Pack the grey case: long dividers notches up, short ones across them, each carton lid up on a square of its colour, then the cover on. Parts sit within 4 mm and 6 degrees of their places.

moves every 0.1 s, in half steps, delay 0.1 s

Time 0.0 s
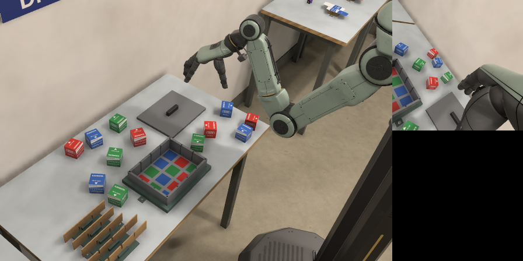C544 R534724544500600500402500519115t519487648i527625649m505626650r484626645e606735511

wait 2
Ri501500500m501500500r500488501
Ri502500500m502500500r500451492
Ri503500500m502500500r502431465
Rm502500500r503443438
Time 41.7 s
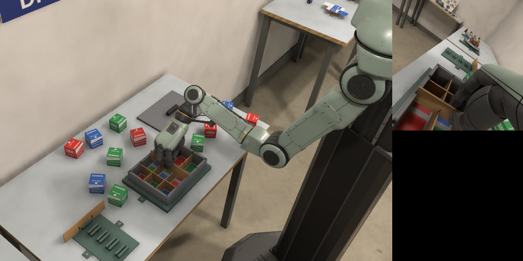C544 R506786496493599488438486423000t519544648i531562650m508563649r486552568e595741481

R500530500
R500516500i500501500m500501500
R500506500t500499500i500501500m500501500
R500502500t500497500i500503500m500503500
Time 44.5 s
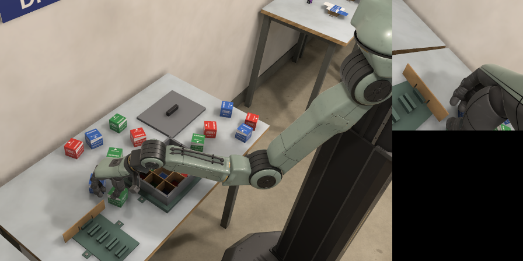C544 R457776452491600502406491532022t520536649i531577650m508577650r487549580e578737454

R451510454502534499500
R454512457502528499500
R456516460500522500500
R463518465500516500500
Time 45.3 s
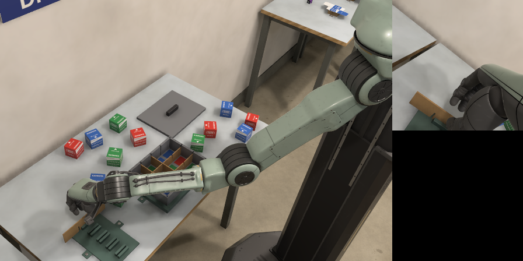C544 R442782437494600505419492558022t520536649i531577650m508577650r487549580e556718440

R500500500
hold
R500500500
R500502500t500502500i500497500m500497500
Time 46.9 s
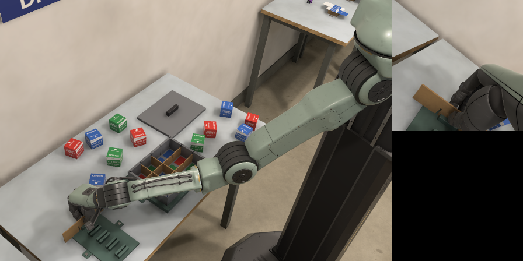C544 R441789438493600505419492558000t520546648i530563649m508564649r487549576e554716440

R501466502r500500497
R504448502r500500497
R509438509500494500500m499494498r500501497
R517444517500486500500
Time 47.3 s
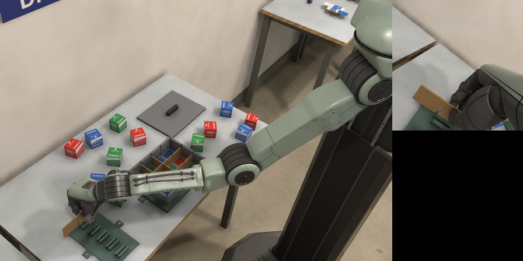C544 R442780438493600505418491557000t520546648i531563649m508564649r487549573e556718441

R529452526500482500500r500501497
R534458533502478499500
R542470541502472499500r500501497
R550482548500466500500
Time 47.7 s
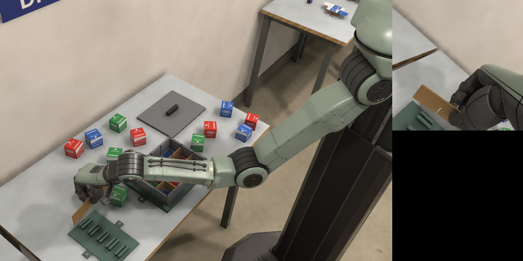C544 R449769446492600504409491541000t520546648i531563649m508564649r487550569e567729448

R552492551500464500500
R553498553503464500500
R553502553502464499500
R554502550500464500500
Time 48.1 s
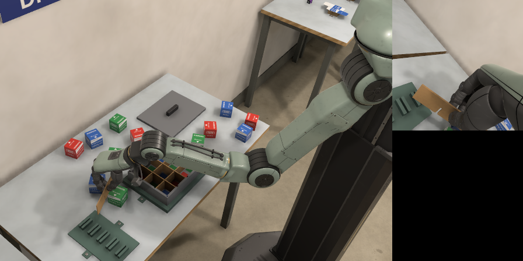C544 R461768457491599503402490515000t520546648i531563649m508564649r487551568e580737457

R552500551500466500500
R553502553502466499500
R553502553502464499500
R552500551502464499500
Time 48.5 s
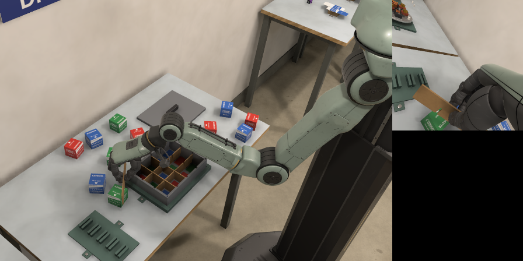C544 R473768468489599502401489488000t520546648i531563649m508564649r487551568e589742463

R552500551500464497500
R552502551500464497500
R553502553500466497500
R553502553502466499500
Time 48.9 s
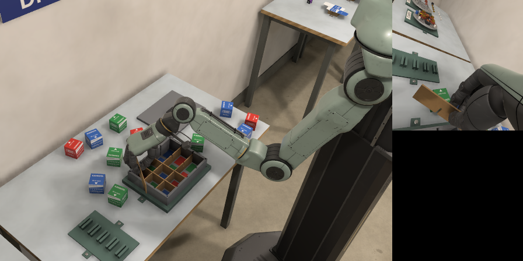C544 R485768479489599500408490461000t520546648i531563649m508564649r487551568e594743469

R552502551502464499500
R553502553500464497500
R553502553500464497500
R553504553500464497500
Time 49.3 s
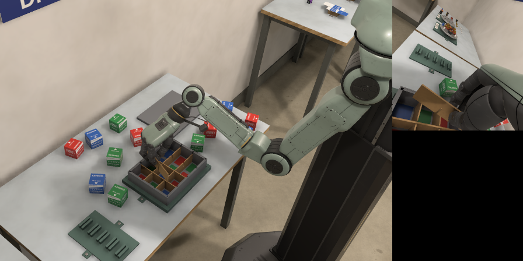C544 R497768490489599498422490438000t520546648i531563649m508564649r487551568e595742475

R554504554500466497500
R556504556500468497500
R557508558500474497500
R553510553500484497500
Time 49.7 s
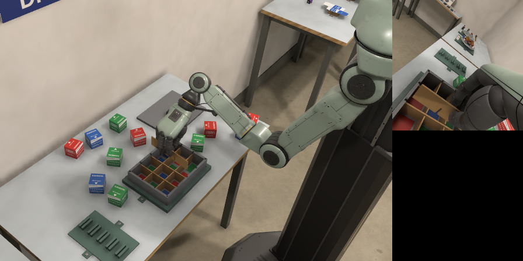C544 R509769502489599496439490421000t520546648i531563649m508564649r487551568e595741482

R540512538
R522510521500498497500
R509506509t502513496r500501500
R501502502
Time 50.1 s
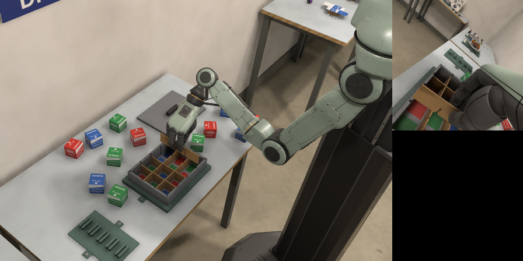C544 R515771508490599495442490419000t520546648i531563649m508564649r487551568e597741484

R499500498500500497500
hold
R500500500500500503500
R500504500497504510500
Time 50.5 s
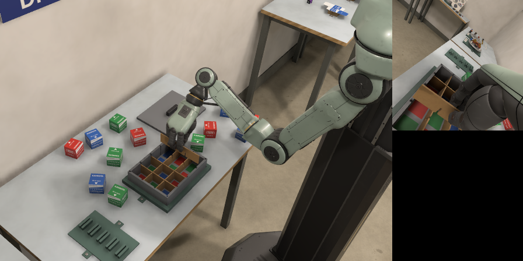C544 R515771507490599495442490419000t520546648i531563649m508564649r487552568e597741484

R502508499495504511500
R502516499497502507500
R500520500
R498520501
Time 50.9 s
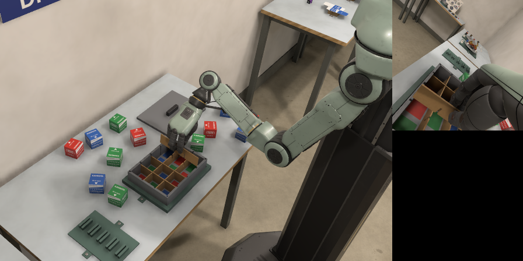C544 R515774507485599494441486420000t520546648i531563649m508564649r487552568e600742483

R500516500
R503510498
R505508496
R503508498499500498500
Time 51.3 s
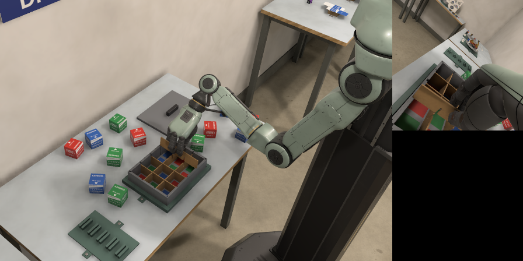C544 R515777507485599494441486420000t520546648i531563649m508564649r487552568e600742482

R500512500
R497514502496500495500
R495514504495500494500
R497514502
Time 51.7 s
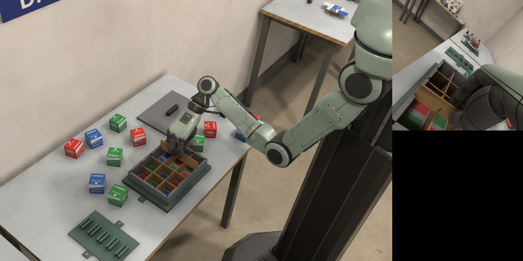C544 R515780507488599492441486421000t520546648i531563649m508564649r487552568e600742483

R498510501
R500504500
R500500500500500500500
hold
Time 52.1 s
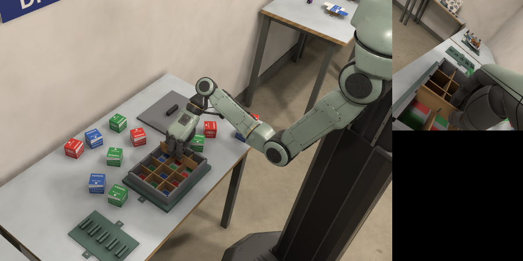C544 R515781507488599491441486421000t520546648i531563649m508564649r487552568e599742483

hold
R500522500t501508497i499496499m500496498
R502542499t500501500i500499500m500499500
R503542498t500499500i500501500m500501500
R502530499
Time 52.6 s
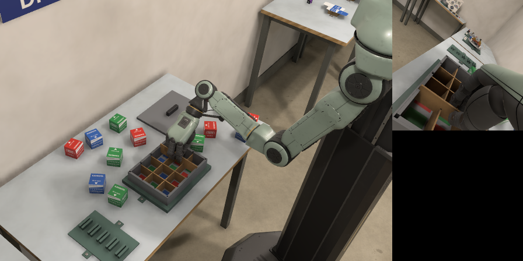C544 R515786507489599491441486421000t520545648i531564650m508564650r487552568e599742483

R502518499t500500499i500501500m500501500
R502508499t500499500i500501500m500501500
Rt500496500i500504500m500505500
R500500500t500491500i500509500m500509500r500498505
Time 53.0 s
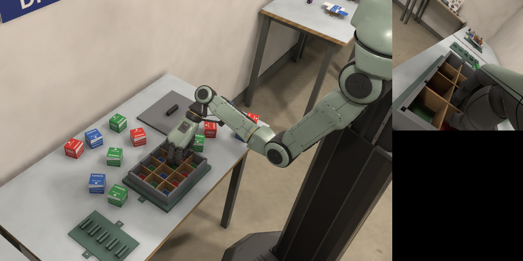C544 R515791507489599491441486421002t520544648i531565650m508566650r487552568e600742483

R500490500t500489500i500512500m500512500r500497507
R500478500t500489500i500513500m500512500r500497508
R501464502t500489500i500512500m500511500r500499506
R505454506500504500500t500489500i500511500m500511500r500500504
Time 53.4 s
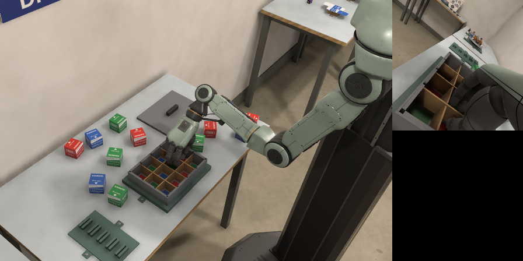C544 R515788507489599491441486421027t520533648i531578650m508579650r487548575e599742483

R515452524499512498500t500489500i499511500m500511500r500500503
R526458543499520496500t500489500i499511500m500511500
R533470552501526494500t500489500i500511500m500510500r500500501
R534482554501530494500t500493500
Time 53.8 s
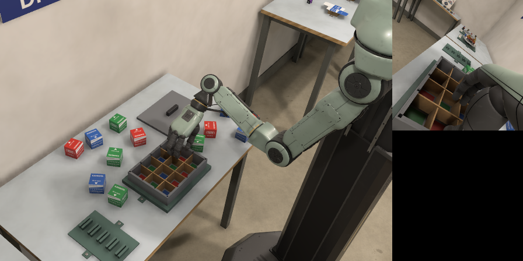C544 R519778514489599492432487428058t519517648i530594650m508595650r487548579e602742484

R534490554501530494500
R533494555501530494500
R533496555503530493500
R533498555503530493500
